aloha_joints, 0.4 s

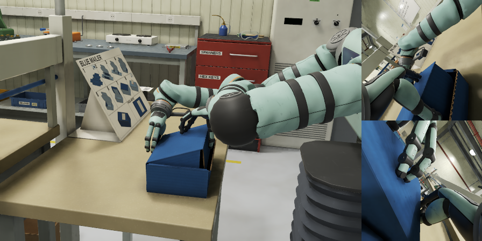R joints 58 16 -20 55 110 -83 -50, 591 -2 862, 8 40 -91, 1 92 40, 8, tips 13 29 105, 18 50 106, 3 49 105. L joints 74 39 -74 116 50 -79 92, 471 -28 901, 16 -11 -98, -83 52 -19, 81, tips 15 9 103, 18 -89 104, 4 -89 105. Torso joints 230. Base. Camera 317 976 1255, 19 -94 -29, -98 -21 4
[1.293, 0.676, -1.286, 2.031, 0.878, -1.378, 1.610, 1.00, 0.015, 0.009, 0.103, 0.018, -0.089, 0.104, 0.004, -0.089, 0.105, 1.007, 0.272, -0.354, 0.968, 1.923, -1.448, -0.875, 0.10, 0.013, 0.029, 0.105, 0.018, 0.050, 0.106, 0.003, 0.049, 0.105, 0.230, 0.000, 0.000, 0.000]

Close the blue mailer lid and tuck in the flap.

[1.320, 0.659, -1.296, 2.009, 0.969, -1.407, 1.600, 0.87, 0.011, 0.005, 0.103, 0.019, -0.083, 0.106, 0.004, -0.088, 0.105, 1.005, 0.273, -0.354, 0.972, 1.921, -1.446, -0.875, 0.08, 0.014, 0.030, 0.104, 0.018, 0.049, 0.105, 0.003, 0.050, 0.105, 0.230, 0.000, 0.000, 0.000]
